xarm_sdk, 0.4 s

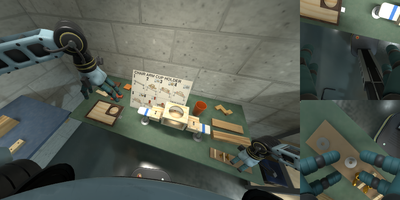R 247 -481 39, -19 -10 -98, -50 87 1, 25, tips 19 -21 109, 19 21 109, -19 21 109, -19 -21 109. L 388 238 372, 0 0 -100, 0 -100 0, 112, tips 19 66 131, 19 -66 131, -19 -66 131, -19 66 131. Base. Camera 128 7 696, 62 7 -78, 11 -99 0
right.set_servo_cartesian([247.4, -480.6, 38.7, 179.6, -12.2, -150.0])
right.set_gripper_position(191)
right.move_thumb(18.6, -20.6, 108.8)
right.move_index(18.6, 20.7, 109.3)
right.move_middle(-18.6, 21.1, 109.1)
right.move_ring(-18.6, -21.2, 109.2)
left.set_servo_cartesian([388.3, 237.8, 372.5, 180.0, 0.1, 0.1])
left.set_gripper_position(850)
left.move_thumb(18.6, 66.1, 131.0)
left.move_index(18.6, -66.1, 131.1)
left.move_middle(-18.6, -66.1, 131.1)
left.move_ring(-18.6, 66.1, 131.0)
base.move(0.0, 0.0, 0.0)

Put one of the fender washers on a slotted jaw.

right.set_servo_cartesian([245.3, -481.7, 29.5, 180.1, -11.9, -150.5])
right.set_gripper_position(193)
right.move_thumb(18.6, -20.8, 108.8)
right.move_index(18.6, 21.0, 109.4)
right.move_middle(-18.6, 21.0, 109.7)
right.move_ring(-18.6, -20.7, 109.5)
left.set_servo_cartesian([387.9, 237.9, 372.6, 179.9, 0.1, 0.1])
